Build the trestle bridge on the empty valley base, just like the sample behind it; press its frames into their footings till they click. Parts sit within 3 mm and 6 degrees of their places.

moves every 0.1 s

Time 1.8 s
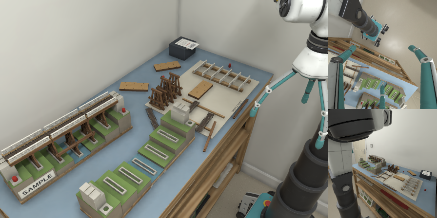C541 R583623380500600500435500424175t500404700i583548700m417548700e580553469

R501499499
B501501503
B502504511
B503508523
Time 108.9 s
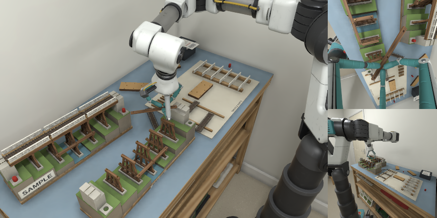C541 R499660429494596528479472594009t500488666i508506667m492506667e531583493

R474499481502475501500
R475499481502475502500
R475499481502475502500
R475499481503475502500
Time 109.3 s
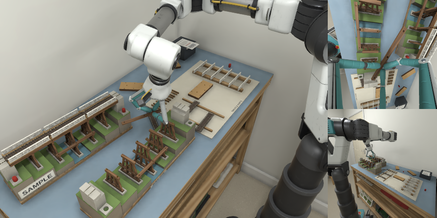C541 R490661423485595527455469584009t500488666i508506667m492506667e527581488

R475502481503475502500
R476507482503475502500
R477516483502475502500
R479527485502477502500
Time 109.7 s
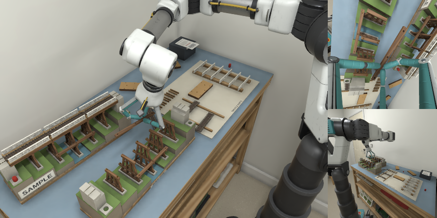C541 R481664418477594525435466568009t500488666i508506667m492506667e524581484

R485539489501481502500
R491547493501487502500
R497547497500492502500
R500542498
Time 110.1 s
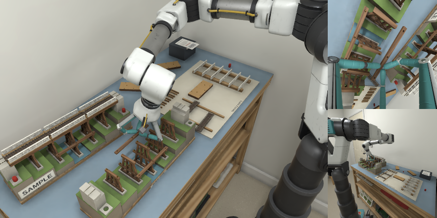C541 R477678416472593522426464557009t500488666i508506667m492506667e523587481

R502532498
R502523499
R501513499
hold
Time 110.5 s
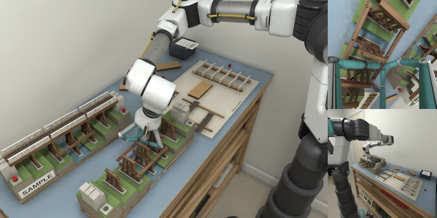C541 R477685416471593522426464556009t500488666i508506667m492506667e523591481

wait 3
R501499499
R502499499500500499500
hold
hold
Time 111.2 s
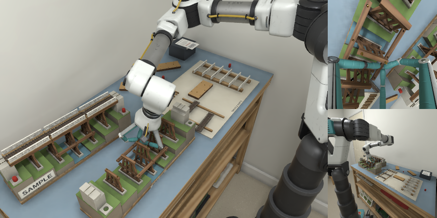C541 R477686416472593522426464556009t500488666i508506667m492506667e523591481

R502499499
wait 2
R502500500500500501500
R502502500
R502505499499500502500
